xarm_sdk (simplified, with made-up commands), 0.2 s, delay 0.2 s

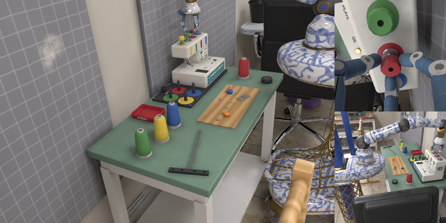R 698 -17 996, 1 0 -100, 77 -64 0, 29, tips 0 -22 145, 19 11 146, -19 12 147. Base. Camera -97 1457 1470, 49 -71 -50, -85 -52 -10
arm.set_servo_cartesian([698.5, -16.9, 995.7, 179.8, -0.4, 50.2])
arm.set_gripper_position(173)
arm.move_thumb(0.0, -22.4, 145.1)
arm.move_index(19.0, 11.4, 146.2)
arm.move_middle(-19.4, 11.9, 146.7)
base.move(0.0, 0.0, 0.0)

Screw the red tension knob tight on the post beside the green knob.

arm.set_servo_cartesian([698.4, -15.6, 995.9, 180.0, -0.2, 102.3])
arm.set_gripper_position(186)
arm.move_thumb(0.0, -23.0, 146.1)
arm.move_index(21.1, 11.2, 145.9)
arm.move_middle(-20.5, 12.9, 146.7)
base.move(0.1, 0.2, 0.0)
